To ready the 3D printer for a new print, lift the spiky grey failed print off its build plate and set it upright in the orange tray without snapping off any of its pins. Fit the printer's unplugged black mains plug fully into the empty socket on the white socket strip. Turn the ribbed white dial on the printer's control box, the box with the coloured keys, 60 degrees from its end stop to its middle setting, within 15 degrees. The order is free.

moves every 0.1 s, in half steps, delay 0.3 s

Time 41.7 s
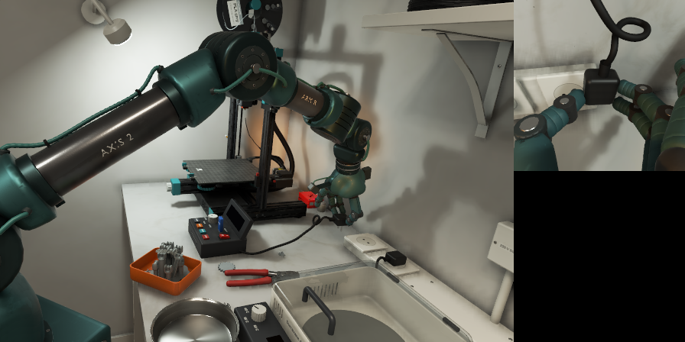C518 R568598476515596525459483590030t500476643i535581644m512525646r488522646l465585642

hold
hold
R500500502
R499500504
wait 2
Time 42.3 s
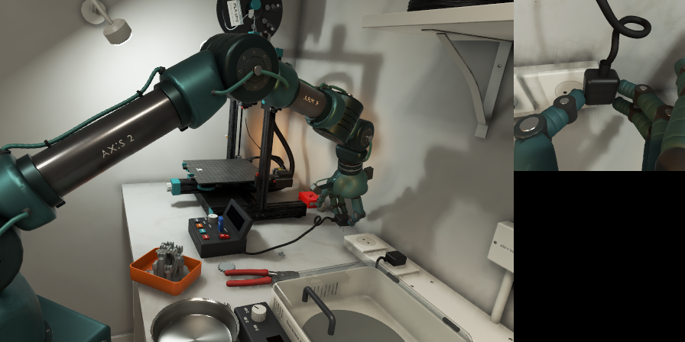C518 R568598476515596525459483590030t500476643i535581644m512525646r488522646l465585642

hold
R518500494500494500500
R538500489500490500500
R554502482500488500500
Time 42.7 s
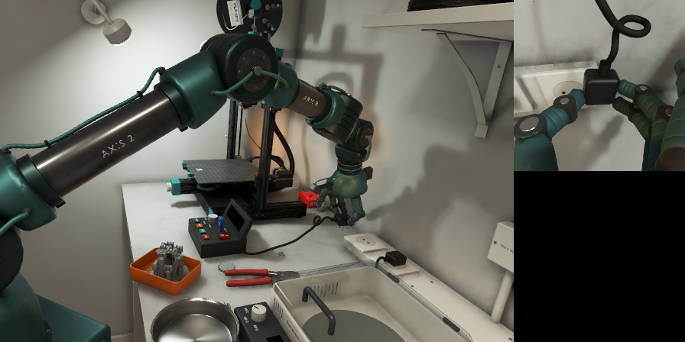C518 R568598476515596525459483590030t500476643i535581644m512525646r488522646l465585642

R558502483500486500500
R551502485500488500500
R542500489500490500500
R524500495
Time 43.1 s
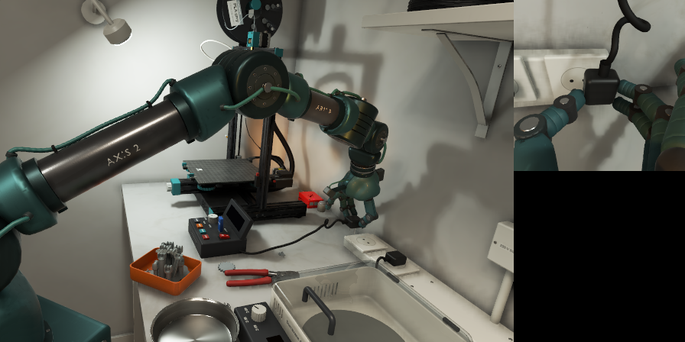C518 R580599473513596526451483585030t500476643i535581644m512525646r488522646l465585642

hold
R500498500500500500500
hold
R502500500
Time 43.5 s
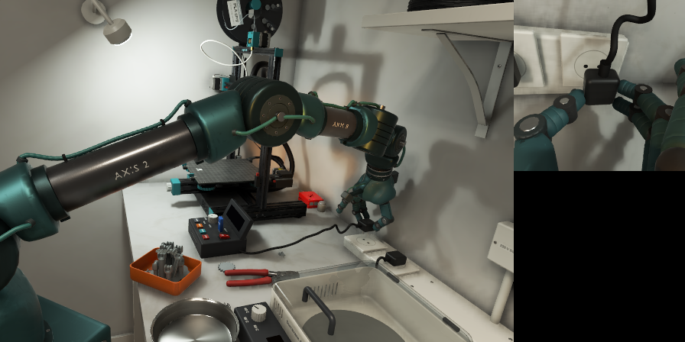C518 R584599472512596526448483584030t500476643i535581644m512526646r488522646l465585642

R506506501497500503500
R510514500497502505500
R508520500
R504518501500500502500
R502518500
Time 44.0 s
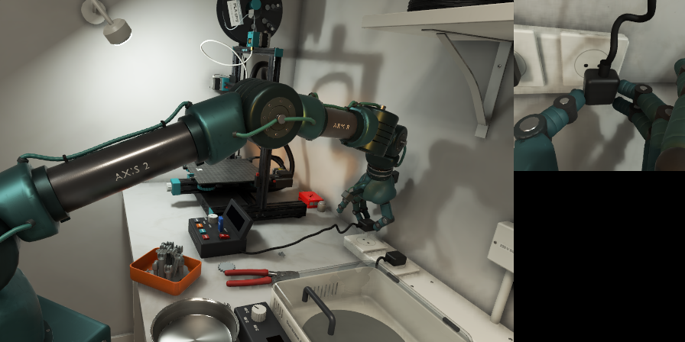C518 R585600472510596525449484584030t500476643i535581644m512525646r488522646l465585642

R502520500
R500518500
R500518500
hold
